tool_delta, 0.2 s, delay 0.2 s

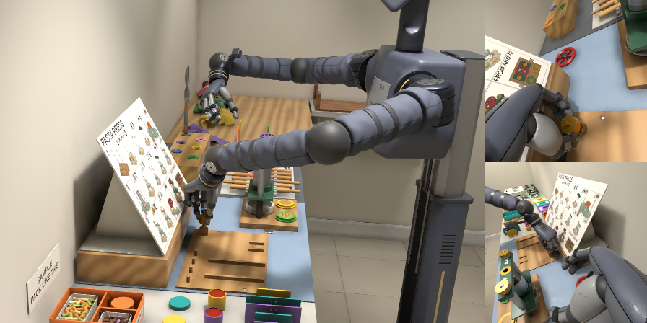R -24 464 1851, 49 73 -47, -70 0 -72, 62, tips 14 8 124, 24 85 125, 6 85 125, -10 40 66, -22 39 60. L -64 662 1531, 0 100 0, 46 0 -89, 23, tips 15 -26 124, 24 -65 125, 6 -64 125, -10 -40 63, -21 -39 56. Base. Camera 1521, 2 31 95, 100 -6 0

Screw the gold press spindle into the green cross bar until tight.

R500500500t500500500i500500500m500500500r500500500l500500500 L517494437500500489484t501486497i499508498m500506498r500499495l500499496 B500500500
